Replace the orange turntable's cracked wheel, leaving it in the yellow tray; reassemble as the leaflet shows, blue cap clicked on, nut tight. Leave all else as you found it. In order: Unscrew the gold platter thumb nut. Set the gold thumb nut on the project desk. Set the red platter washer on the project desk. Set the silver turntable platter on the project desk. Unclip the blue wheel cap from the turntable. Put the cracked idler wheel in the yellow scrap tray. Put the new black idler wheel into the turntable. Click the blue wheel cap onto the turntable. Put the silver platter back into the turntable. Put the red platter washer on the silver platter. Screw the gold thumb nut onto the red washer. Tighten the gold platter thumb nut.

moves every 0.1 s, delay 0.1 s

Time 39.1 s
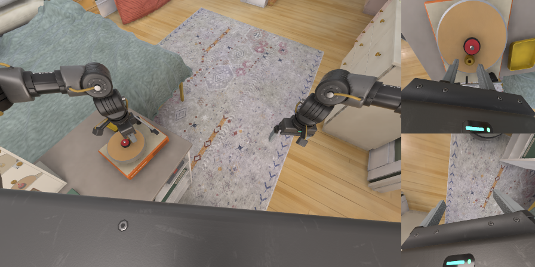C560 R588658331501600501400501509110e636566295 L428661337501600501445500583042e383568314

L501503499509500485500
L501502500510500484500
L501503500510499485500
L502502501510499485500
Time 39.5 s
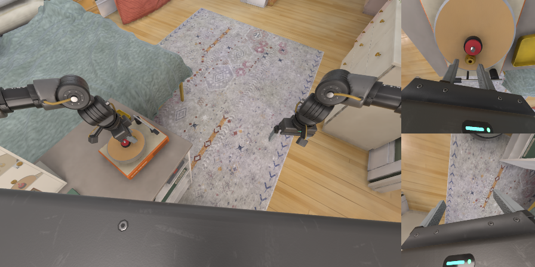C560 R588658331501600501400501509110e636566295 L429662337522597514445501583042e371570303

L503503500511500485500
L502502500511500485500
L501502500510500485500
L501503500510500484500
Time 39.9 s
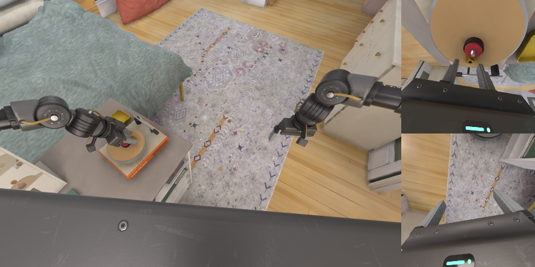C560 R588658331501600501400501509110e636566295 L429663337541587527444500583042e361572288

L501503501511500484500
L501503500510500486500
L501504500507500491500
L502505500
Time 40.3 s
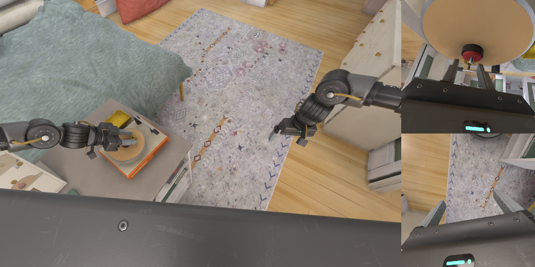C560 R588658331501600501400501509110e636566295 L428664337558572538445500583042e356574278

L502504500
L502503501
hold
hold
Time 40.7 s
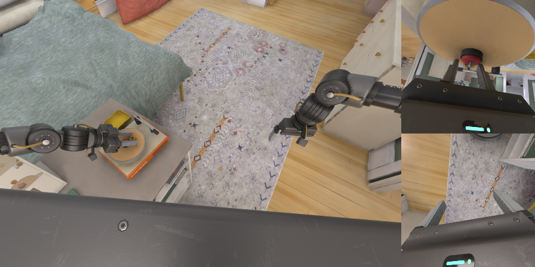C560 R588658331501600501400501509110e636566295 L428666338559571539445500583042e356575277

L502501500500500500460
L502501500500500500460
L502501500500500500460
L502501500500500500472
hold
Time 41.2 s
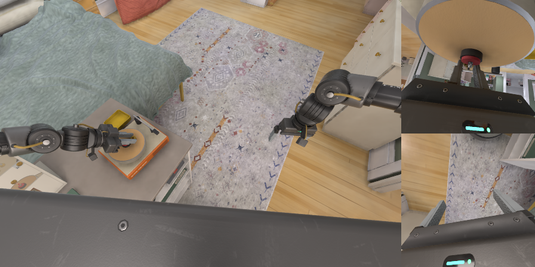C560 R588658331501600501400501509110e636566295 L428666338559571539445500583024e356575277

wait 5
L502496500
L502491499
L502486500
L502483500499501501500
